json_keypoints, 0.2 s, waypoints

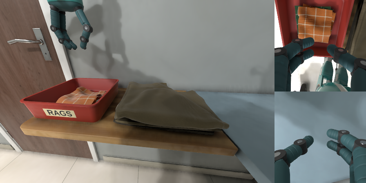R 518 -314 159, -1 -1 -100, 100 1 -1, 23, tips 0 -21 145, 12 19 147, -12 19 147. L 374 386 183, 0 0 -100, 43 -90 1, 22, tips 0 21 145, 12 -19 147, -12 -19 146. Base. Head 30 25. Camera 181 46 169, 78 45 -42, 50 -87 0
{"right": {"points": [519.4, -312.8, 278.8, 496.9, -313.9, 159.0, 539.7, -313.4, 158.6], "thumb": [0.0, -20.6, 145.5], "index": [11.5, 19.4, 146.6], "middle": [-11.5, 19.3, 146.6]}, "left": {"points": [373.4, 386.4, 303.0, 383.0, 366.9, 183.2, 364.8, 404.9, 182.9], "thumb": [0.0, 20.6, 145.2], "index": [11.5, -18.6, 146.8], "middle": [-11.5, -18.6, 146.4]}, "base": [0.0, 0.0, 0.000], "head": [0.524, 0.437]}

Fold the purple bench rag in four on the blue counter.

{"right": {"points": [519.8, -312.0, 278.6, 498.2, -313.3, 158.7, 540.7, -312.5, 158.6], "thumb": [0.0, -22.2, 145.5], "index": [11.5, 19.0, 146.5], "middle": [-11.5, 19.2, 146.8]}, "left": {"points": [379.6, 349.3, 317.9, 388.6, 330.6, 197.8, 370.4, 368.6, 197.9], "thumb": [0.0, 21.3, 146.1], "index": [11.5, -19.1, 146.2]}, "base": [0.0, 0.0, 0.001], "head": [0.520, 0.436]}
